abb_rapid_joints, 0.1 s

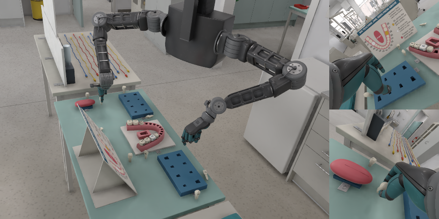R joints 74 68 -123 111 -117 86 1, 296 -435 51, 0 0 -100, -60 -80 0, 8, tips 15 31 124, 15 63 125, 7 44 66, -10 41 58. L joints 92 82 -125 129 -138 33 -139, 413 273 172, 0 1 -100, -87 49 0, 28, tips 15 -17 124, 15 -77 125, 6 -43 74, -10 -40 66. Torso joints 467. Base. Camera 1443 750 1082, -71 -44 -55, -58 81 9
T_ROB_R: MoveAbsJ [74.2,67.9,-122.7,110.8,-116.7,86.4,1.3], vmax, fine, tool0;
T_ROB_R: g_MoveTo 7.6;
T_ROB_R: Set_thumb [15.3,30.9,124.0];
T_ROB_R: Set_index [15.3,62.8,124.9];
T_ROB_R: Set_middle [6.9,44.3,65.9];
T_ROB_R: Set_ring [-10.0,40.8,58.0];
T_ROB_L: MoveAbsJ [92.4,81.5,-124.9,128.9,-137.6,33.0,-139.4], vmax, fine, tool0;
T_ROB_L: g_MoveTo 28.1;
T_ROB_L: Set_thumb [15.1,-16.9,124.4];
T_ROB_L: Set_index [15.3,-76.8,125.3];
T_ROB_L: Set_middle [6.2,-43.1,73.8];
T_ROB_L: Set_ring [-9.9,-40.4,65.7];
Set_torso [467.3];
Set_base [0.0,0.0,0.0];

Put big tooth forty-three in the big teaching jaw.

T_ROB_R: MoveAbsJ [76.9,71.1,-121.5,114.8,-116.1,90.4,0.7], vmax, fine, tool0;
T_ROB_R: g_MoveTo 0.0;
T_ROB_R: Set_thumb [16.2,41.3,121.1];
T_ROB_R: Set_index [16.9,53.1,122.2];
T_ROB_R: Set_middle [6.9,44.3,63.6];
T_ROB_R: Set_ring [-9.9,41.1,57.1];
T_ROB_L: g_MoveTo 28.2;
T_ROB_L: Set_thumb [15.3,-17.3,124.4];
T_ROB_L: Set_index [15.4,-77.0,125.3];
T_ROB_L: Set_middle [6.2,-43.1,73.9];
T_ROB_L: Set_ring [-9.9,-40.4,65.8];
